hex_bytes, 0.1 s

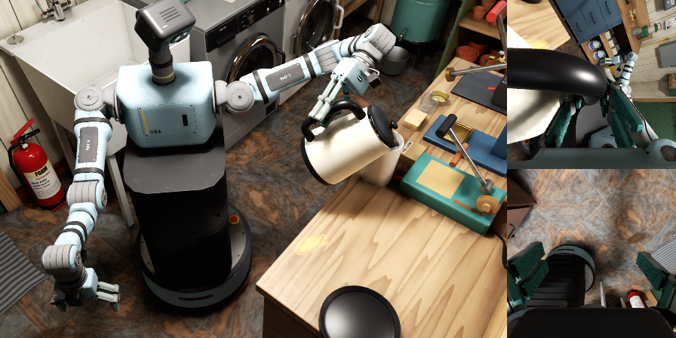R -411 1060 486, 0 100 0, -99 0 -10, 120. L 169 700 801, -59 53 -61, -64 -76 -4, 22. Camera 1864, 0 74 67, 100 0 0

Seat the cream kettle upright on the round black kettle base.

8008008008008008000007E07DB87587C7D08BEFFF
